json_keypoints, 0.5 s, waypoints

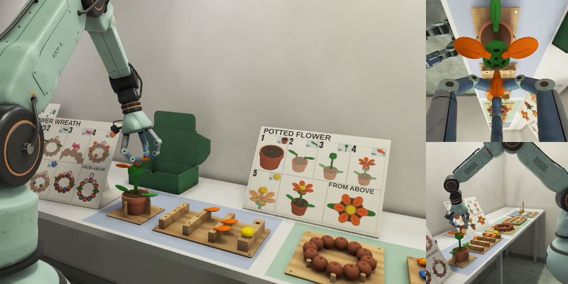R 507 117 178, 1 -30 -95, 86 -49 17, 27, tips 0 -21 132, 18 10 133, -21 12 133. Base. Camera -310 -501 457, 88 42 -21, 44 -90 3
{"arm": {"points": [505.6, 153.1, 292.1, 486.8, 128.5, 173.8, 527.5, 105.4, 181.7], "thumb": [0.0, -20.6, 132.3], "index": [17.6, 10.0, 132.7], "middle": [-21.2, 11.9, 132.6]}, "base": [0.0, 0.0, 0.000]}

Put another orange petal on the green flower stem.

{"arm": {"points": [505.1, 153.2, 276.7, 493.0, 124.8, 159.6, 520.9, 109.0, 165.0], "thumb": [0.0, -17.7, 131.0], "index": [9.6, 7.0, 128.6], "middle": [-13.3, 9.7, 128.6]}, "base": [-0.2, 0.0, 0.000]}
